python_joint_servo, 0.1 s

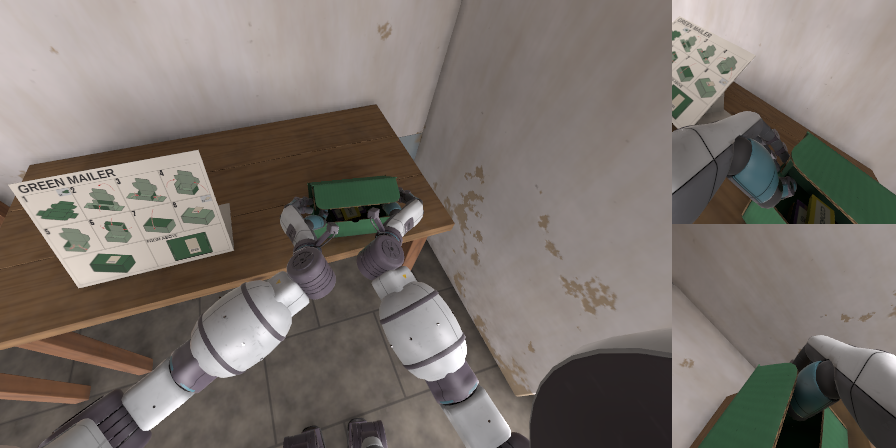R joints 3 11 -16 113 -55 -60 141, 628 -248 123, 93 8 -36, 9 -99 3, 0, tips 26 51 152, 29 69 156, 5 67 153. L joints 25 24 -56 113 -38 -72 138, 610 -22 117, 71 -49 -51, -61 -79 -8, 23, tips 23 -36 153, 31 -82 154, 5 -77 154. Torso joints 554. Base. Camera 119 -10 743, 57 -8 -82, -14 -99 0
right.servo_j([0.048, 0.196, -0.286, 1.979, -0.961, -1.049, 2.455])
right.gripper.move(0.000)
right.move_thumb(0.026, 0.051, 0.152)
right.move_index(0.029, 0.069, 0.156)
right.move_middle(0.005, 0.067, 0.153)
left.servo_j([0.432, 0.423, -0.983, 1.980, -0.662, -1.251, 2.406])
left.gripper.move(0.023)
left.move_thumb(0.023, -0.036, 0.153)
left.move_index(0.031, -0.082, 0.154)
left.move_middle(0.005, -0.077, 0.154)
torso.move(0.554)
base.move(0.000, 0.000, 0.000)

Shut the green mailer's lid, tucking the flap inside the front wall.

right.servo_j([0.087, 0.190, -0.325, 1.954, -0.982, -1.174, 2.508])
right.move_thumb(0.028, 0.084, 0.135)
right.move_index(0.028, 0.040, 0.143)
right.move_middle(0.006, 0.058, 0.149)
left.servo_j([0.457, 0.507, -0.994, 2.033, -0.523, -1.175, 2.328])
left.gripper.move(0.041)
left.move_thumb(0.021, -0.025, 0.154)
left.move_index(0.029, -0.093, 0.152)
left.move_middle(0.006, -0.089, 0.155)
